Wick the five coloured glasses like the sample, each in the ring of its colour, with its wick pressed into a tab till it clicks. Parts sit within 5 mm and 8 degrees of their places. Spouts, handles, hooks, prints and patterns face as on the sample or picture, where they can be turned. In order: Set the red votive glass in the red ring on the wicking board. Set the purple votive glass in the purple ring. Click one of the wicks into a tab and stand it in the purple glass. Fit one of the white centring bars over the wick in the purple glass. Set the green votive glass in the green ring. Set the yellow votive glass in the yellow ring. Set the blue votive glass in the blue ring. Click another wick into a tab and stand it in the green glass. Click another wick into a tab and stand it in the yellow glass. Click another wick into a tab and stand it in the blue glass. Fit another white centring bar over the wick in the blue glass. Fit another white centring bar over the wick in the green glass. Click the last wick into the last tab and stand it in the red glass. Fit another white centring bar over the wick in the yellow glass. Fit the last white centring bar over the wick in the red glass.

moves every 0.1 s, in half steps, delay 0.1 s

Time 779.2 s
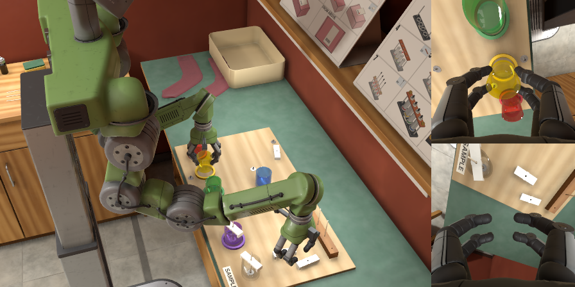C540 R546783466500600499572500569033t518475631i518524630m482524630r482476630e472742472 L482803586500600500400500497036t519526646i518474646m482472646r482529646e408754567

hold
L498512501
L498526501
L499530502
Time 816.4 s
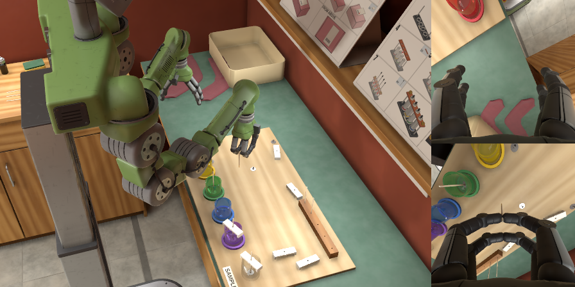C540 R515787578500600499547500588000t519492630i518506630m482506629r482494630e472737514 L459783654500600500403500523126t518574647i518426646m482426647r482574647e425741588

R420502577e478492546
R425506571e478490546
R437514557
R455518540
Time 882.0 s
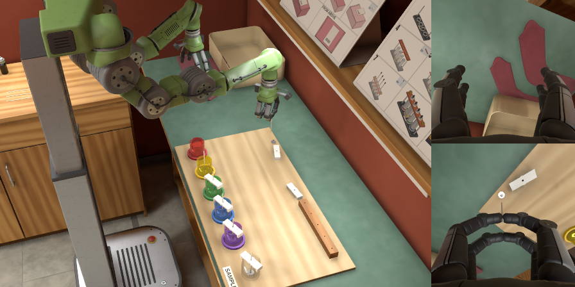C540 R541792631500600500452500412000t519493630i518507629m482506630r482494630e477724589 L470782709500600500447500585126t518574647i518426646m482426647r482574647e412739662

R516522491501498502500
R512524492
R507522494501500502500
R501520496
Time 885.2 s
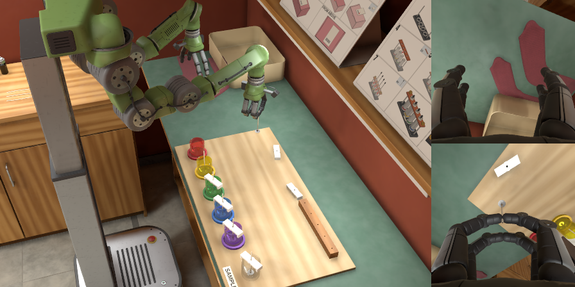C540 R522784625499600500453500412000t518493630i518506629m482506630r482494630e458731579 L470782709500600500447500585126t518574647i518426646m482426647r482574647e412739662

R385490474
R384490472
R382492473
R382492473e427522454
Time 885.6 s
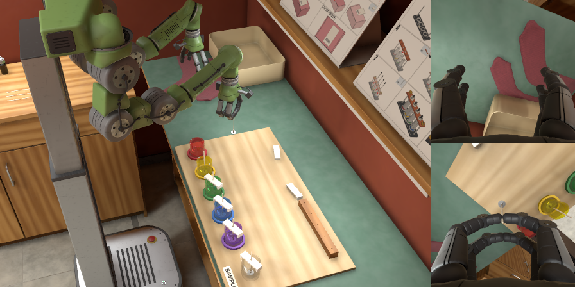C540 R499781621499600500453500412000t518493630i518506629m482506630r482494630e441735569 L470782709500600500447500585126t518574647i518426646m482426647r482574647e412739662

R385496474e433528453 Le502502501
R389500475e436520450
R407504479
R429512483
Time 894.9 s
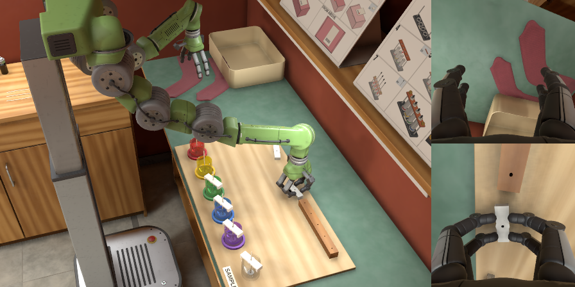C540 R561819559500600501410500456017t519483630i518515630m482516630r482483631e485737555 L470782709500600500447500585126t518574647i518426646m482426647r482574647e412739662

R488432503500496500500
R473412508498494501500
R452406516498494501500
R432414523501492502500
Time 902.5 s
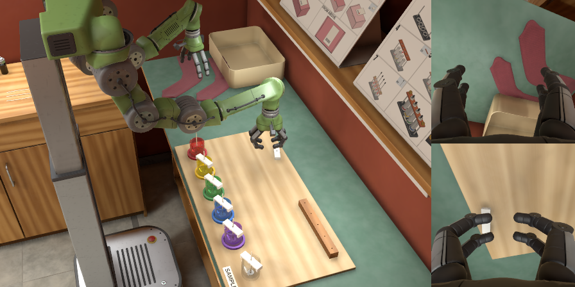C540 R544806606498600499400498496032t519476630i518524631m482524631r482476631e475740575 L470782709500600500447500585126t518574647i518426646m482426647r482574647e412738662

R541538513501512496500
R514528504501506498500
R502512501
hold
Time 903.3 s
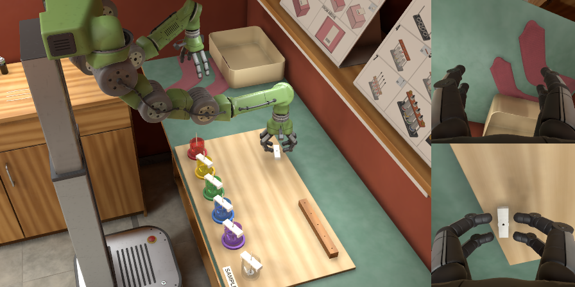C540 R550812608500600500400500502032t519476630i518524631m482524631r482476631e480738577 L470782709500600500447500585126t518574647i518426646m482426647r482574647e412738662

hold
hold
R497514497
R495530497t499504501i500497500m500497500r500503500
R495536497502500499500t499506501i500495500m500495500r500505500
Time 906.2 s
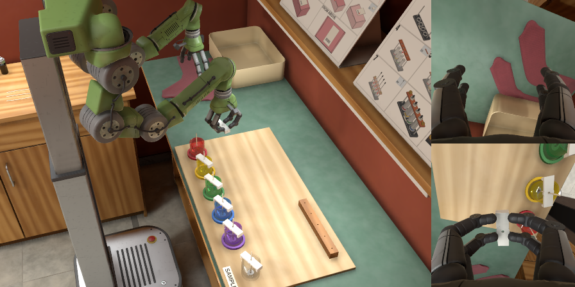C540 R497786609501600500415501447017t518483630i518515630m482516630r482483630e437744564 L470782709500600500447500585126t518574647i518426646m482426647r482574647e412739662

R407498501499480502500
R428506502501486502500
R458510499501492504500
R483508499
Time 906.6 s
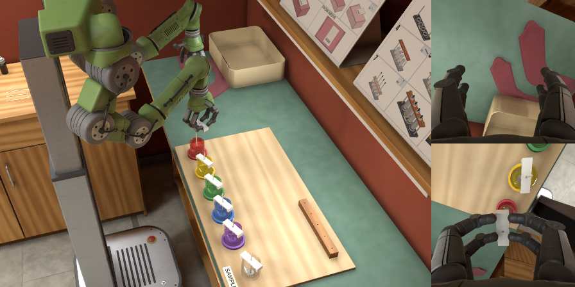C540 R478785610501600500423501436017t518483630i518515630m482516630r482483630e426744557 L470782709500600500447500585126t518574647i518426646m482426647r482574647e412739662

R496504499499498502500
hold
hold
hold
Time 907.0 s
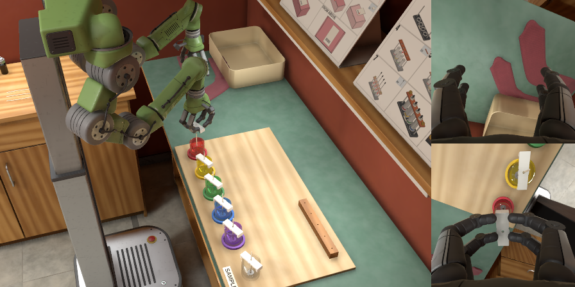C540 R476786610500600500425500434017t518483630i518515630m482516630r482483630e425745556 L470782709500600500447500585126t518574647i518426646m482426647r482574647e412739662

hold
hold
hold
R499518498502502499500
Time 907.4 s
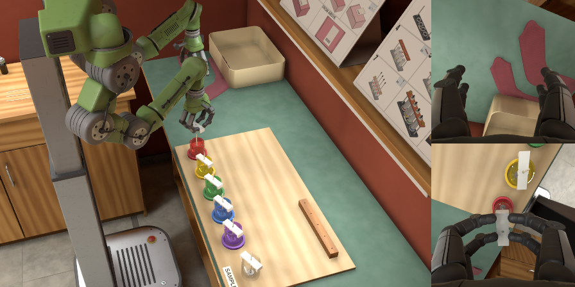C540 R476786610500600500425500434017t518483630i518515630m482516630r482483630e425745556 L470782709500600500447500585126t518574647i518426646m482426647r482574647e412739662

R498538499502504499500
R498546499
R498540499
R498536499
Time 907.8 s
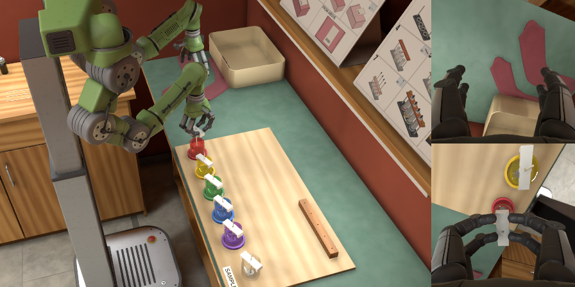C540 R476793610500600500424500435017t518483630i518515630m482516630r482483630e425750555 L470782709500600500447500585126t518574647i518426646m482426647r482574647e412739662

R498534499
R499532498t500503499r500511493
R498532499
R499532498
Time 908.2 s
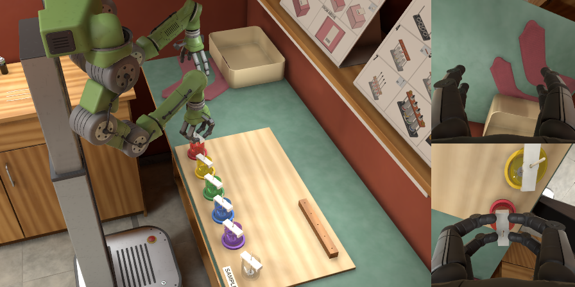C540 R476800610500600500424500435017t518483630i518515630m482516630r482483630e424753555 L470782709500600500447500585126t518574647i518426646m482426647r482574647e412739662

R498530499i500494497m500493496r500509495
R499518498t500501499i500498499m500498499r500503498
Rt500499500i500501500m500501500r500499500
Rt500498500i500501500m500501500
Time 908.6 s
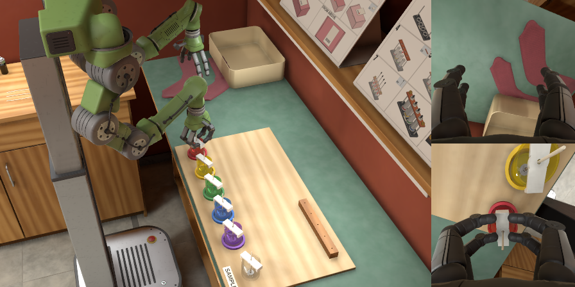C540 R476805611500600501424500435017t518483630i518515630m482516630r482483630e424754554 L470782709500600500447500585126t518574647i518426646m482426647r482574647e412739662

Rt500497500i500503500m500502500r500497500
Rt500497500i500503500m500503500r500497500
Rt500495500i500507500m500507500r500494500
Ri500507500m500507500
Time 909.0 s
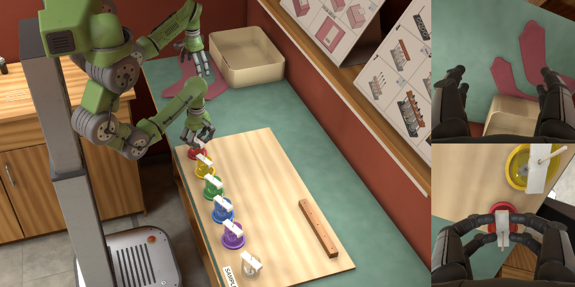C540 R476805610500600500424500435022t518480630i518517630m482517630r482481630e424754554 L470782709500600500447500585126t518574647i518426646m482426647r482574647e412739662

Rt500497501
Ri500503501m500503501
hold
Rr500499500
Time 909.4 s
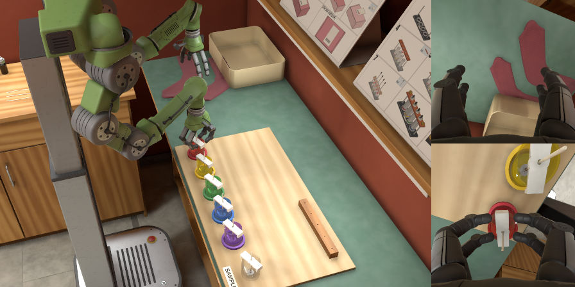C540 R476805610500600500424500435033t518476631i518525631m482525631r482476630e424754554 L470782709500600500447500585126t518574647i518426646m482426647r482574647e412739662

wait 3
R498476499
R496452501t500497500i500502500m500502500r500497501
R491426513t500492501i500508501m500508501r500492502
R485416529t500489506i500513508m500513508r500487509
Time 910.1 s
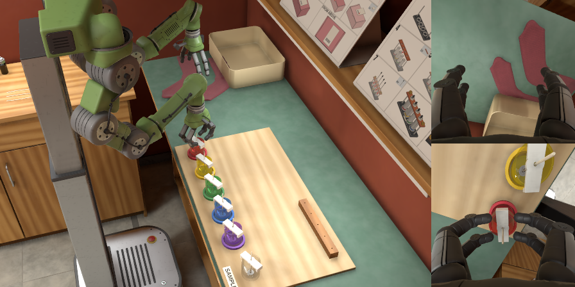C540 R475799611500600501424501435036t518474631i518525631m482526631r482474631e424751555 L470782709500600500447500585126t518574647i518426646m482426647r482574647e412739662

R475422553t500486513i500517515m500517515r500483515
R466440572t500484514i500514512m500514512r500486512
R462458586t500483509i500516507m500516507r500484507
R462472586t500482504i500518503m500518503r500483503
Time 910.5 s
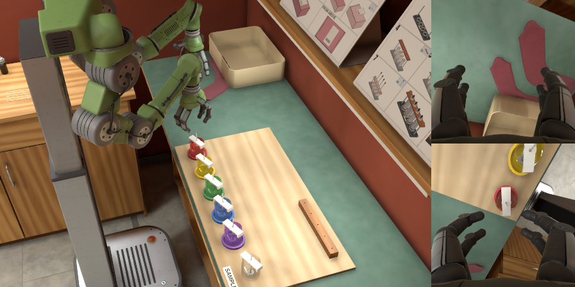C540 R471786620500600500424501435069t518458643i518543644m482543644r482457644e428746561 L470782709500600500447500585126t518574647i518426646m482426647r482574647e412739662

R467490567t500481500i500520501m500520501r500480501
R477502544t500483500i500519500m500519500r500481500
R489506520t500487500i500515500m500515500r500485500
hold
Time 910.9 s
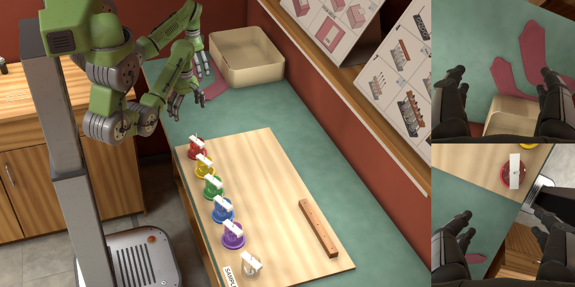C540 R464783636500600500424500435120t518433647i518568647m482568647r482432647e431744570 L470782709500600500447500585126t518574647i518426646m482426647r482574647e412739662

Rt500494499i500503500m500503500r500497500
R499498496
Rt500499500
hold
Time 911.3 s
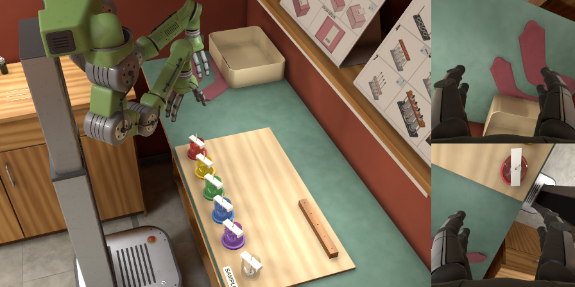C540 R464783636500600500424500435126t518425646i518574647m482574647r482426647e431745570 L470782709500600500447500585126t518574647i518426646m482426647r482574647e412739662

hold
hold
hold
hold
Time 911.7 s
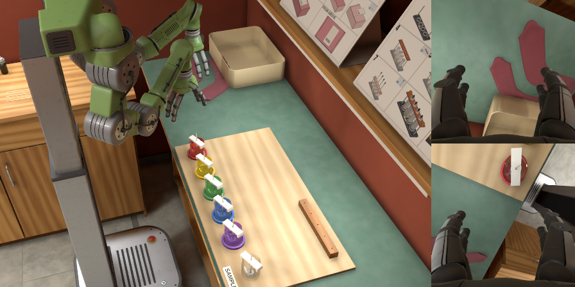C540 R464783636500600500424500435126t518426647i518574647m482574647r482426647e431745570 L470782709500600500447500585126t518574647i518426646m482426647r482574647e412739662

hold
hold
hold
hold
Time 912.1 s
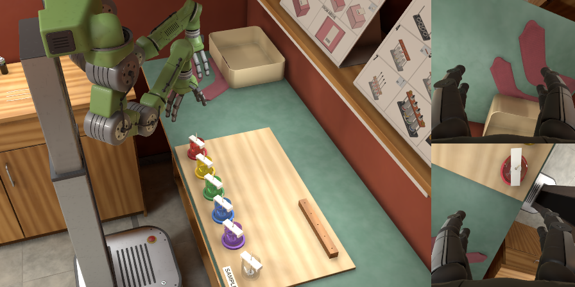C540 R464783636500600500424500435126t518426647i518574647m482574647r482426647e431745570 L470782709500600500447500585126t518574647i518426646m482426647r482574647e412739662

hold
hold
hold
hold
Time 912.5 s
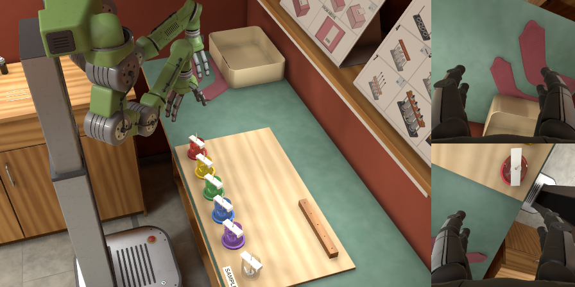C540 R464783636500600500424500435126t518426647i518574647m482574647r482426647e431745570 L470782709500600500447500585126t518574647i518426646m482426647r482574647e412739662

done
